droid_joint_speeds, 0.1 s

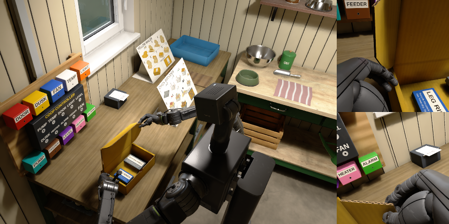R joints 53 66 -71 124 14 -45 138, 539 -174 186, 44 71 -55, 84 -54 -3, 0, tips 12 34 104, 20 43 105, 4 47 105, -8 34 49, -18 33 45. L joints 44 60 -70 116 40 -34 87, 483 123 86, -1 -67 -74, -99 -7 8, 48, tips 12 -9 104, 20 -70 105, 5 -70 105, -8 -34 55, -18 -32 50. Torso joints 794. Base. Camera -130 708 1210, 38 -67 -64, -84 -54 6

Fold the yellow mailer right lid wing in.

[0.00, -0.12, 0.04, 0.08, 0.05, -0.33, 0.13, 1.00, 0.000, 0.000, 0.000, 0.000, 0.000, 0.000, 0.000, 0.000, 0.000, 0.000, 0.000, 0.000, 0.000, 0.000, 0.000, 0.00, 0.01, 0.00, 0.00, 0.01, 0.01, 0.00, 0.58, 0.010, 0.000, -0.004, 0.000, 0.000, 0.000, 0.000, 0.000, 0.000, 0.000, 0.000, 0.000, 0.000, 0.000, 0.000, 0.000, 0.000, 0.000, 0.00]
